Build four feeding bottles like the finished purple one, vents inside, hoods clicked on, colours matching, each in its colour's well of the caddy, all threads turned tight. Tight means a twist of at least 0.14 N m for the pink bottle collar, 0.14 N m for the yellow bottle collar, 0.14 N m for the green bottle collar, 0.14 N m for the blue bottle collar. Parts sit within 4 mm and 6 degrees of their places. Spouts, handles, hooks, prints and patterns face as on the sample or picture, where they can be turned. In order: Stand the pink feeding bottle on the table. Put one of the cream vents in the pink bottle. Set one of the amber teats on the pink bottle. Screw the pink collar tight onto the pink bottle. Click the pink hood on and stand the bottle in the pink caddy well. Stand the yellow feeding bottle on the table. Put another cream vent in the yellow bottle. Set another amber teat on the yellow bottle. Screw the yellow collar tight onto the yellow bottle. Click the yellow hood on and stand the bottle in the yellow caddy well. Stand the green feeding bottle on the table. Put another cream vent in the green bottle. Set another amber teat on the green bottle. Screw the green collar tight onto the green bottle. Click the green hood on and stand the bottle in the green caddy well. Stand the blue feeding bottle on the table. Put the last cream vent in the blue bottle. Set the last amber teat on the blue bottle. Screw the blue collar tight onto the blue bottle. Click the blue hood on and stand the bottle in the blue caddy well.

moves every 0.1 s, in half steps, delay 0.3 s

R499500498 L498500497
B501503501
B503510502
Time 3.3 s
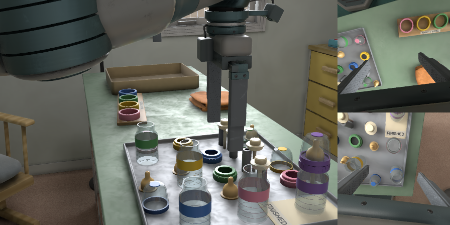C518 R524564410500600500514500401128e472509343 L489540547500600500486500599128e410487577

L498502501 B506520504
B510530507
R498502507 B513540510
R498502507 B515548511
B516554512
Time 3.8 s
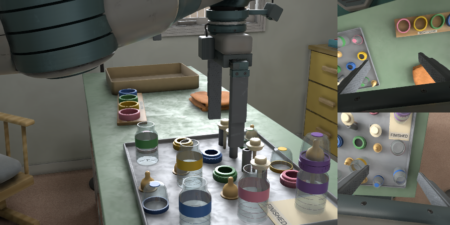C518 R525564416500600501514501401128e473509348 L489539553500600500485500599128e410487581

B518559514
B519563515
B520566515
B520567515
B520565516
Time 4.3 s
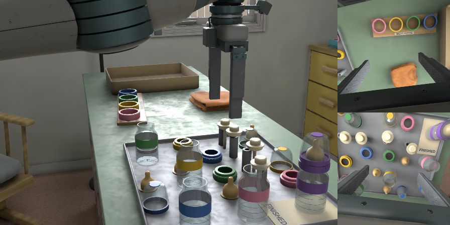C518 R530564454500600500519500402128e480509380 L488540589500600500481500598128e408487611

B519562515
B518558514
B516553512
B514545511
B511537509
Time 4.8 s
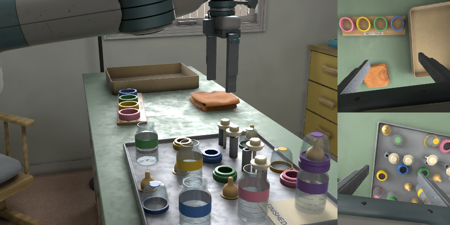C518 R533564501500600500524500403128e488509424 L484540633500600499475501597128e402487650

B509527507
B506518504
hold
hold
hold
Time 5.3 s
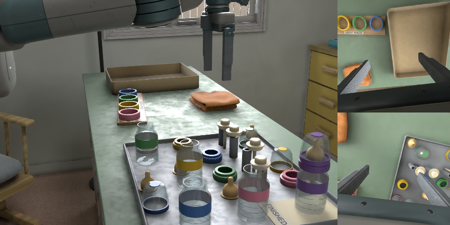C518 R534564528500600500528500404128e492509452 L480540659500600499472501596128e398487675

hold
hold
hold
hold
hold
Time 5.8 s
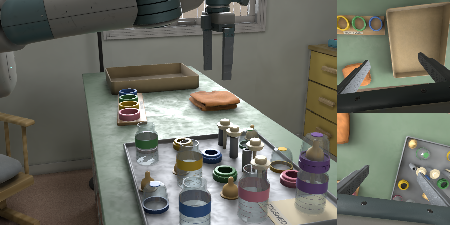C518 R534564528500600500528500404128e492509454 L480540659500600500472500596128e398487677

hold
R500494470500496500460 L504514469495492504460
R501490439500494500460 L510528440488484507460
R504496402500490500460 L518546404481474512460
R504508379500486500474 L521554379476468515478e564516472
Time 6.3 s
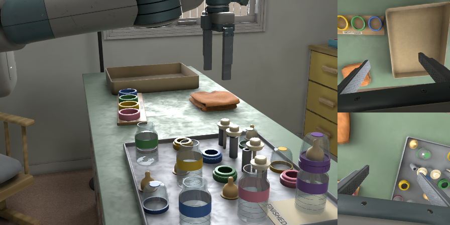C518 R534564529500600500528500404123e492509455 L480540659500600499472500596128e398487677

R503518365500484500500 L525560364473466518500e569522468
R505522361500484500500 L525564361473464518500e567524467
R504524359500484500500 L527564360470462517500e567530467
R504524359500484500500 L527564360470462517500e563534467
R504524359500484500500 L527564360470462517500
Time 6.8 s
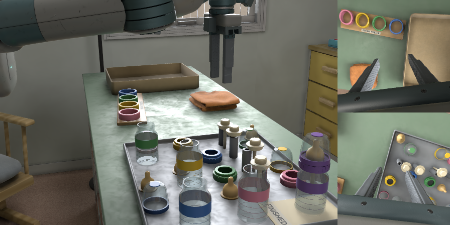C518 R535565508500600500536500407062e489510440 L484549639492599485454510588076e406490674

R504524359498484501500e458512414 L527564360470462517500
R505524361498484501500e453508418 L530562360470462517500
R504522362498482501500 L528560361470462517500
R504522362500482500500 L529562363470462517500
R504522362500484500500 L531560361472462516500e550556467
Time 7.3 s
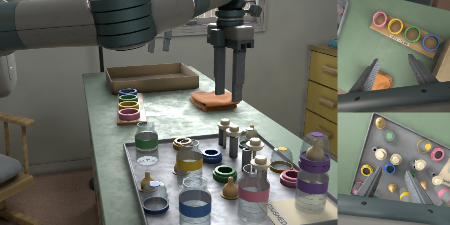C518 R536569480500600500546500411062e480514419 L490562611487592464431518570076e418497668

R504524362500484500500 L531560361472462516500e549556465
R504524362499484498500 L531560361470462517500e548556464
R505524361499484498500 L532562363470462517500e544558462
R504522362499484498500 L533562365470462517500
R504524362498484501500e464510462 L533562365472462516500
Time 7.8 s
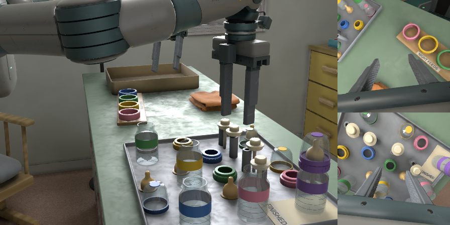C518 R537573456500600501555501416062e470517403 L496573586487583446415519549076e429508662

R503522365498484501500e467506467 L534558366472462516500
R503524378499486498500e471502472 L534558366472462516500
R503528398499488498500 L534560366470460517500
R501522432 L536562368470460517500e531596449
R499512466 L534558372472462516500e524600449
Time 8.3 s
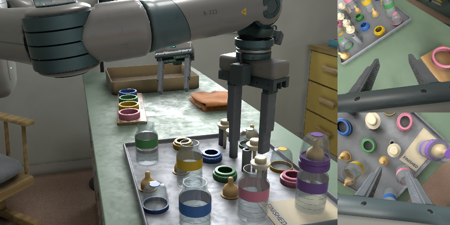C518 R539578425499600501565501424062e461520393 L503586556495568427403513519076e437520653

L532552386474466512500
L524544406478472511500
L517528440485480506500
hold
L503506490
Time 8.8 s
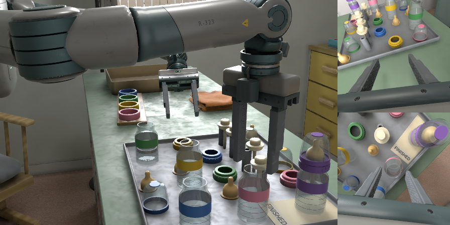C518 R539582414500600500568501427062e457521390 L509596532506555417400503495076e444538643

hold
hold
hold
hold
hold
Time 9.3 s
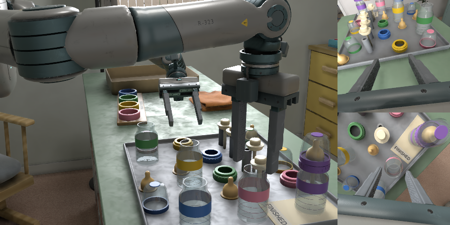C518 R539582414500600500568500427062e457521390 L512600524512550414401499486076e445544639

R495500504 L497500502
hold
L497500502
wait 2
R498516501
R500530500
R500532500
R500522500
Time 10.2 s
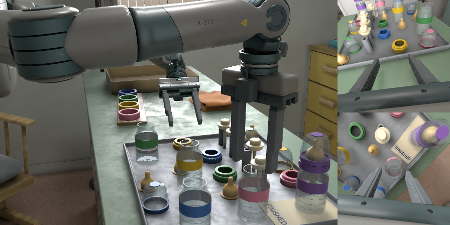C518 R539582414500600500568500427062e457521390 L512600524512550414401500486076e444544640

R498512501
hold
hold
R498500501499500498476
hold
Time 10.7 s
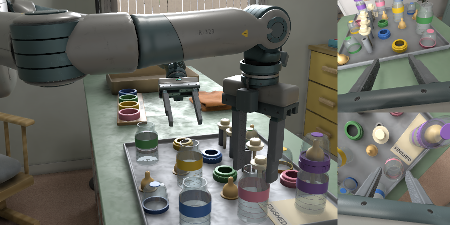C518 R539586414500600500568500427062e457522390 L512600524512550414401500486076e444544640

hold
R496498501500500500500
R497494502
R496466505500496500500
R495432514500494500500
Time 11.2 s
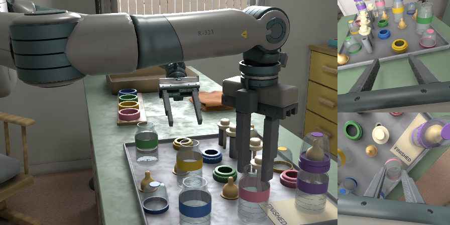C518 R539587414500600500568500427042e457522390 L512600524512550414401500486076e444544640

R490402533500490500500
R482390556500488500500
R475396584500486500500e522460523
R470412606500486500500e525464526
R466436624498486501500e534470535
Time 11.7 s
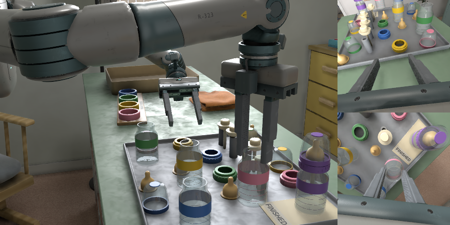C518 R539576417500600500571500429042e457520390 L512600524512550414401500486076e444544640

R463456633498486501500e537476539
R462474639501486502500e540482543
R462486642501486502500e543488547
R460498643501486502500e543486550
R458506644501486502500e548490557
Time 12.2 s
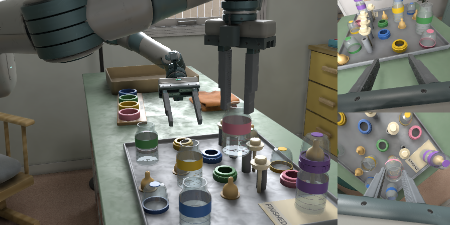C518 R533561439500600499577499436042e462514394 L512600524512550414401500486076e444544640

R460510643500486500500e549492561
R460514643503486500500e551494567
R460516643502486499500
R460518643501486502500
R460516643500486500500
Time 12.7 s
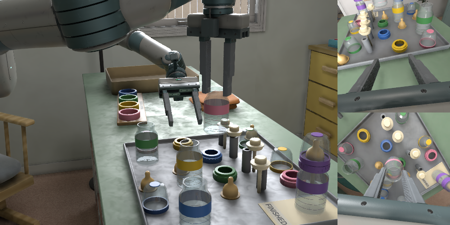C518 R526561467500600499583499444042e470512404 L512600524512550414401500486076e445544640

R460516643500486500500
R460516643500486500500e552492601
R461518645503486500500
R461518645503486500500
R460522640503486500500
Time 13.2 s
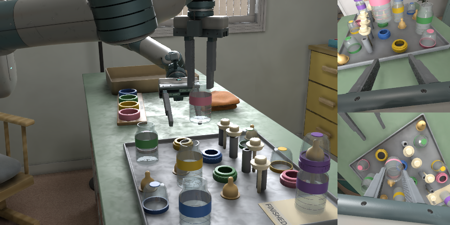C518 R519564496500600499588499452042e480512419 L512600524512550414401500486076e445544640

R466542621500486500500
R472568596500486500500
R482594559500488500500e516538548
R490604530502488499500e508546521
R494592509
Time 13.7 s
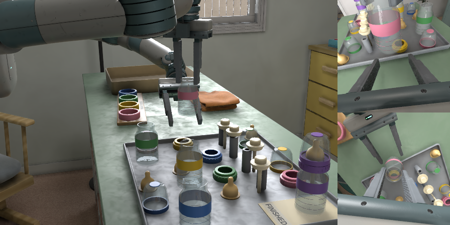C518 R512570523500600499592500461042e489512440 L512600524512550414401500486076e445544640

R497568502502494499500
R497540500
R497518500500498500500
hold
R498502501
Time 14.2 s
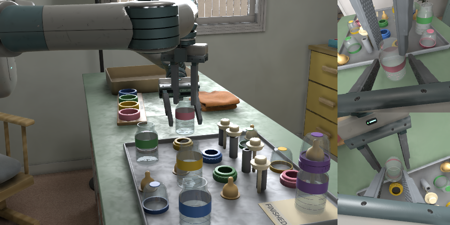C518 R511587528500600500594500467042e491521445 L512600524512550414401500486076e445544640

hold
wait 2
R498502501500500500520 L497502500500500500474
hold
hold
R497500500
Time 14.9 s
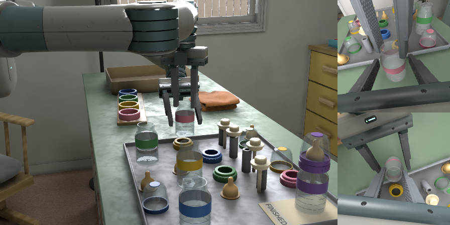C518 R511588528500600500595500468042e491522445 L511600524512550414401500486076e445544640

R497496500500498500500
R500472497500492500500
R506448491500484500480
R529446466500474500500
R552464436500468500500
R574492412500464500500
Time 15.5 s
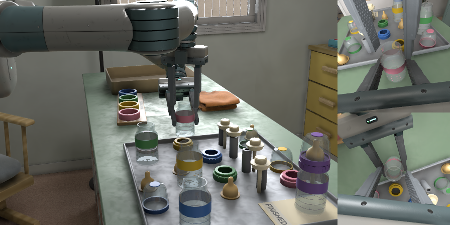C518 R511586528500600500595500470062e491522445 L511600524512550414401500486056e445544640

R582508400500462500500e483504445
R586518398500460500500e482502446
R584520399500460500500
R576526408499464498500
R562526423499470498500
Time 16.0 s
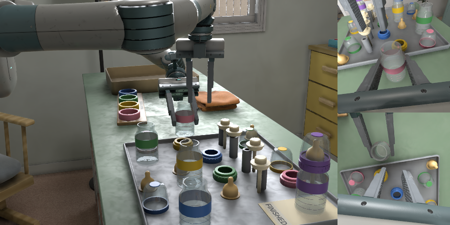C518 R523581514499600500600501492042e489520438 L511600524512550414401500486056e445544640

R540522450
R521512474500490497500
hold
hold
hold
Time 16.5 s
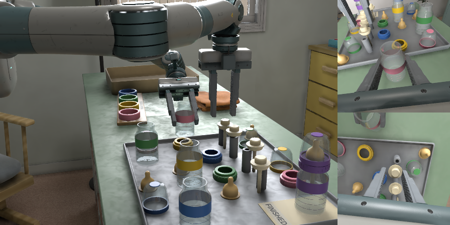C518 R536586498499600500599501513042e486522430 L511600524512550414401500486056e444544640

hold
R498516501
R500528500
R500532500498500501500
R498524501
hold
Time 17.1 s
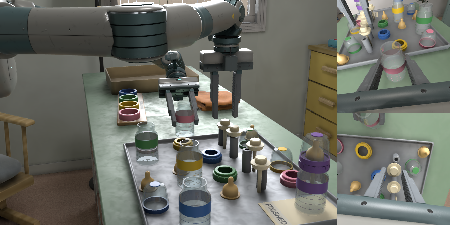C518 R537586498500600500599500514042e486522429 L511600524512550414401500486056e445544640

hold
hold
R498500501500500500479
hold
hold
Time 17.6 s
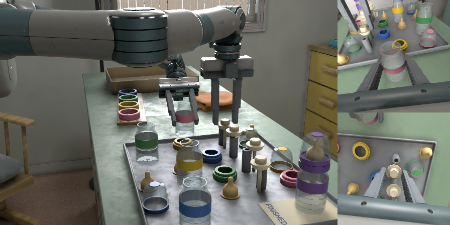C518 R537591497500600500599501514042e486524429 L511600524512550414401500486056e445544640

hold
R497484502499496498500
R495456504499490498500
R492422509500482500500
R484396515500474500500e504442515
